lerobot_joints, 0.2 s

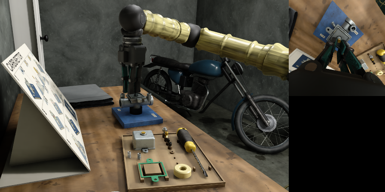R joints 106 49 89 104 103 97 -162, 721 -209 937, 1 1 -100, -63 78 0, 13. Torso joints 447. Camera 746 655 1164, -8 -96 -28, -100 8 1
{"j1.pos": 105.9, "j2.pos": 48.5, "j3.pos": 88.8, "j4.pos": 104.4, "j5.pos": 102.6, "j6.pos": 97.1, "j7.pos": -162.4, "grip.pos": 11, "t1.pos": 447.3}

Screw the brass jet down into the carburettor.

{"j1.pos": 107.3, "j2.pos": 48.8, "j3.pos": 86.9, "j4.pos": 103.7, "j5.pos": 103.4, "j6.pos": 96.5, "j7.pos": -137.7, "grip.pos": 1, "t1.pos": 447.5}
